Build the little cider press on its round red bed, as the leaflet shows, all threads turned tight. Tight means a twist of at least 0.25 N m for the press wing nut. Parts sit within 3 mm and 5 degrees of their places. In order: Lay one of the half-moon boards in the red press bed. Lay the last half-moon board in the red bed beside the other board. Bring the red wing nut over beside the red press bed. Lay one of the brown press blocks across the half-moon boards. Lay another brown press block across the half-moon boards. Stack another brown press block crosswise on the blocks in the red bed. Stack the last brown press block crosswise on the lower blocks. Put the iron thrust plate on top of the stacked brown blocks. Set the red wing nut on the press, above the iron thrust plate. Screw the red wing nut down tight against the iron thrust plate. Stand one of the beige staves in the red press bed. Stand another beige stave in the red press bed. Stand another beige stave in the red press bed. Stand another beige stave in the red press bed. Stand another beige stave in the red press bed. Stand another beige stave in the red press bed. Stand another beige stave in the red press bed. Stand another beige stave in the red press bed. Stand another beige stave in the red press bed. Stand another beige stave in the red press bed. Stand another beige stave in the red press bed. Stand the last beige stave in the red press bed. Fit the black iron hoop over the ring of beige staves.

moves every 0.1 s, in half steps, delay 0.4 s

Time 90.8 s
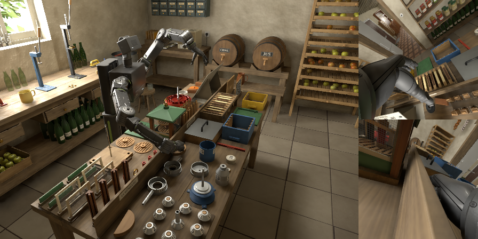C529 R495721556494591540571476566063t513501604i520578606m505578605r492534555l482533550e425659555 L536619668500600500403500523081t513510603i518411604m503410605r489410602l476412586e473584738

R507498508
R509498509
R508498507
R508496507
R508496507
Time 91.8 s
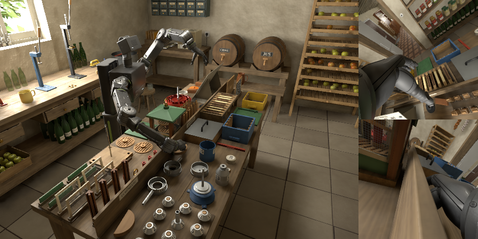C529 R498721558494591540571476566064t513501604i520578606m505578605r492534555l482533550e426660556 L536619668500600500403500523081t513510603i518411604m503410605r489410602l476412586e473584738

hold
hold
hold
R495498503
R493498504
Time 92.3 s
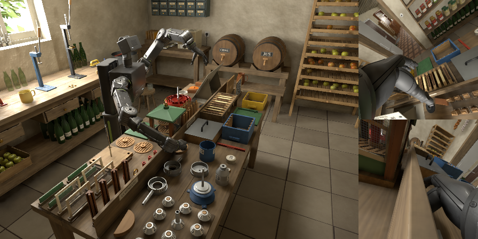C529 R499721558494591540571476566064t513501604i520578606m505578605r492534555l482533550e427660556 L536619668500600500403500523081t513510603i518411604m503410605r489410602l476412586e473584738

R489498506
R489498508
R491496512
R492496515
R500498521
R505498527
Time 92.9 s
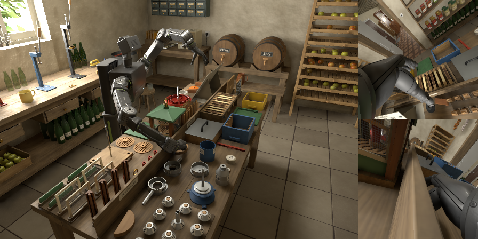C529 R499721559494591540571476566064t513501604i520578606m505578605r492534555l482533550e427660556 L536619668500600500403500523081t513510603i518411604m503410605r489410602l476412586e473584738

R510498531
R512498534
R514498534
R514498534
R514498526
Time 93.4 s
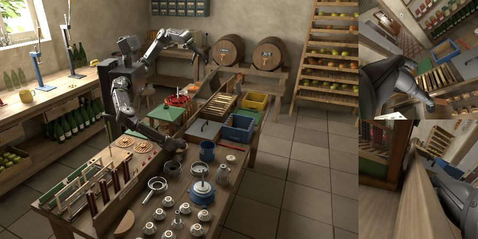C529 R499721562494591540571476566064t513501604i520578606m505578605r492534555l482533550e425659555 L536619668500600500403500523081t513510603i518411604m503410605r489410602l476412586e473584738

R516498521499502498500
R516498509497506499500e505510504
R515498499497512499500e501512502
R518498490497516499500e499512503
R518496483499518498500e499512503
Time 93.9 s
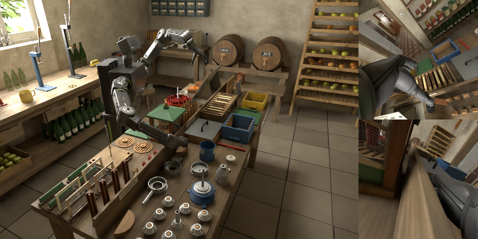C529 R501721567494591540571476566064t513501604i520578606m505578605r492534555l482533550e425659555 L536619668500600500403500523081t513510603i518411604m503410605r489410602l476412586e473584738

R518496483499520498500
R519498481499520498500
R517498482496522497500
R517498482496524497500
R517498482496526497500
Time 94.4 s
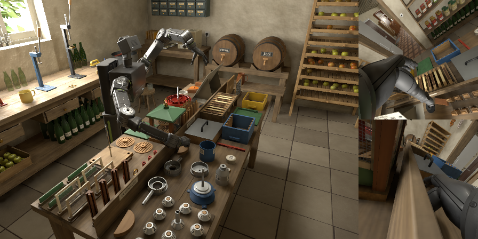C529 R505721566497592539576476560064t513501604i520578606m505578605r492534555l482533550e425661556 L536619668500600500403500523081t513510603i518411604m503410605r489410602l476412586e473584738

R517498482496526497500
R517498482496528497500
R517496482496528497500
R517496482496528497500
R516496484495526498500
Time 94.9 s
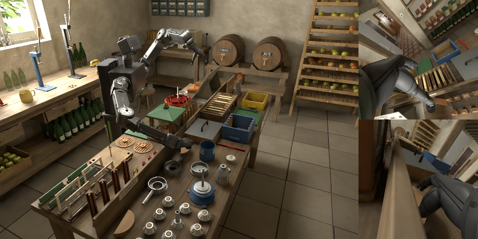C529 R509721562504593538584476548064t513501604i520578606m505578605r492534555l482533550e424661555 L536619668500600500403500523081t513510603i518411604m503410605r489410602l476412586e473584738

R514498488495522498500
R509498491496516497500
R506498494
R502498499499506498500
hold
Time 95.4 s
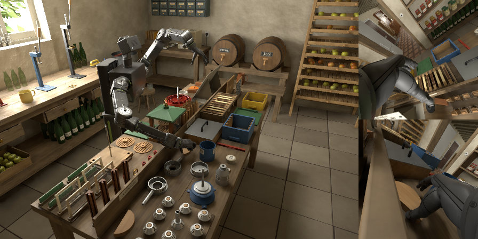C529 R513721558512593534591476533064t513501604i520578606m505578605r492534555l482533550e421661555 L536619668500600500403500523081t513510603i518411604m503410605r489410602l476412586e473584738

hold
hold
hold
R496498502498502501500
R496498505497504504500
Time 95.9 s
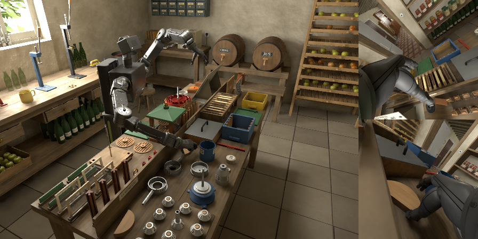C529 R514721557515594532593476528064t513501604i520578606m505578605r492534555l482533550e421660554 L536619668500600500403500523081t513510603i518411604m503410605r489410602l476412586e473584738

R493498508493512513500
R492500515490522519500
R493502520488532527500
R496502523487536530500t500505500i500498499m500497500
R499502519489534526500t500507500i500496499m500495500
R500502516493526520500t500507500i500495500m500495500
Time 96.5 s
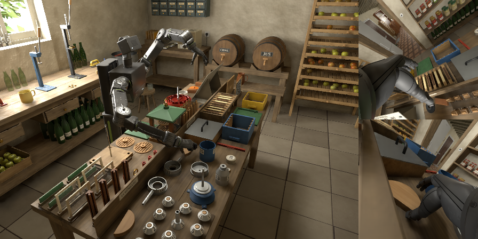C529 R514721557513595530595480525064t513501604i520578606m505578605r492534555l482533550e420659554 L536619668500600500403500523081t513510603i518411604m503410605r489410602l476412586e473584738

R499502510496518514500t500506500i500493500m500495500
Rt500505500i500493500m500495500
R499500503t500505500i500498500m500495500
Rt500500501i500500501m500495500
Rm500495500
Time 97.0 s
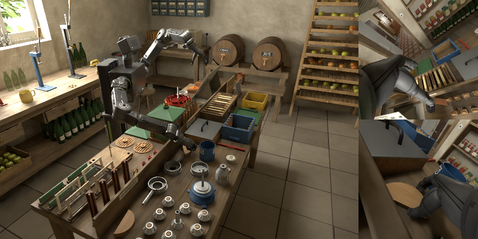C529 R513722560501598521600498505053t513507604i520573605m505573605r492534555l482533550e420653553 L536619668500600500403500523081t513510603i518411604m503410605r489410602l476412586e473584738

Rt500506500i500496500m500499500
Rt501516498i500492499m500496499r500500498l500500498
R497498504t501525496i499489499m500492498
Rt502524496i499488499m500490498r500500497l501500498
Rt502524495i499486498m499489497l501501498
Rr500500498
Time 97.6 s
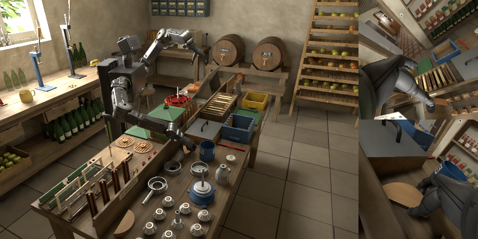C529 R513723560499598521600500502048t513508605i520571606m505568605r492534555l482533550e421652553 L536619668500600500403500523081t513510603i518411604m503410605r489410602l476412586e473584738

Rr500500498l500500498
Ri499487499m500489498r500500498l500500498
hold
Rr500500498l500500498
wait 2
R498496501i498486499r500501499l500501499
R499494498
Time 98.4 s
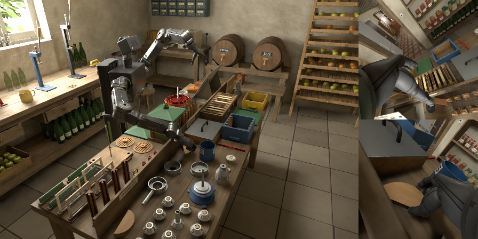C529 R513723561499598521600500502045t512511604i520571605m505567605r492534550l482534545e421652553 L536619668500600500403500523081t513510603i518411604m503410605r489410602l476412586e473584738

R501488493
R500484488
R501480481r500501499l500501499
R501476477
R500468475
R499456478
R498438483
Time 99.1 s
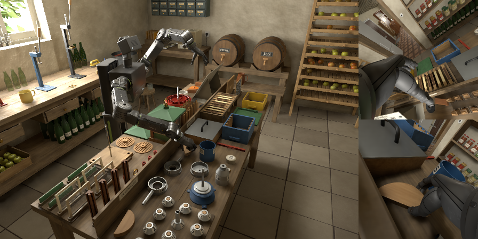C529 R513721559499598521600500502045t512511604i520570606m505567605r492534548l482534544e421652553 L536619668500600500403500523081t513510603i518411604m503410605r489410602l476412586e473584738

R498418488
R496400493
R494384497
R492374498
R492372498
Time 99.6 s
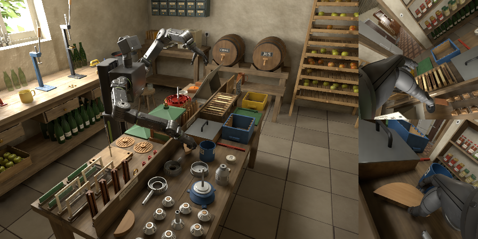C529 R513714554500598521600500502045t512511604i520570606m505567605r492535547l481535543e420650553 L536619668500600500403500523081t513510603i518411604m503410605r489410602l476412586e473584738

R493372499
R493378499
R494400501e501470502
R494424501
R496454502
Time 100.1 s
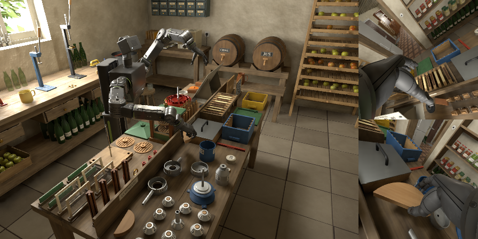C529 R513692553500598521600500502045t512511604i520570606m505567605r492535547l481535543e416645552 L536619668500600500403500523081t513510603i518411604m503410605r489410602l476412586e473584738

hold
hold
hold
R497496504
hold
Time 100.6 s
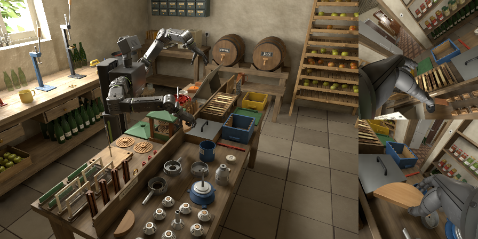C529 R512676553500598521600500502045t512511604i520570606m505567605r492535547l481535543e415640552 L536619668500600500403500523081t513510603i518411604m503410605r489410602l476412586e473584738

R497496504 L497498504
R499490503e503492501 L497492504e504494498
R499478503e504480500 L497480504e504482498
R499462503e504464500 L497462504e504466498
R497446504e503452501 L497446504e503452496
R497430504e504442500 L497432504e502444495
R496428502e504438500 L497430504e502442495
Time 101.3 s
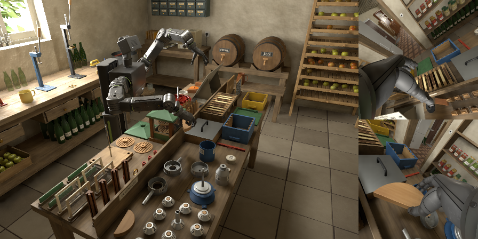C529 R512675553499598521600500502045t512511604i520570606m505567605r492535547l481535543e415639552 L536619668500600500403500523081t513510603i518411604m503410605r489410602l476412586e473584738

R498430501e505438502 L497434504e502442495
R499436503e504440500 L497438504e503444496
R499440503e504442500 L499440503e503444496
R497440504e503442501 L497440504e503444496
R497440504e503444501 L497442504e503444496
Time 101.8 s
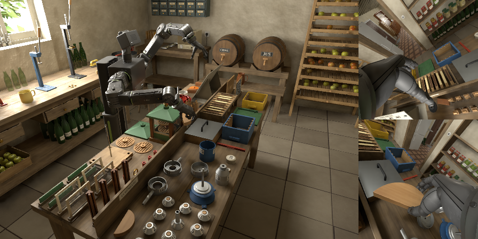C529 R512664553500598521600500502045t512511604i520570606m505567605r492535547l481535543e415630552 L536608668500600500403500523081t513510603i518411604m503410605r489410602l476412586e473575738

R497440504e503444501 L497442504e503444496
R497440504e504444500 L497442504e503444496
R497442504e504442500 L497444504e504444498
R499442503e504442500 L497444504e504444498
R499446503e503442501 L497448504e504444498
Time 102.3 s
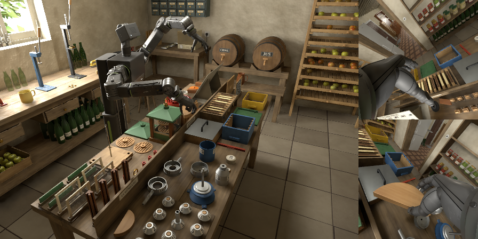C529 R512652553500598521600500502045t512511604i520570606m505567605r492535547l481535543e415619552 L536596668500600500403500523081t513510603i518411604m503410605r489410602l476412586e473564738

R499456503e503450501 L497458504e504450500
R497472504e503466501 L497474504e504466498
hold
hold
hold
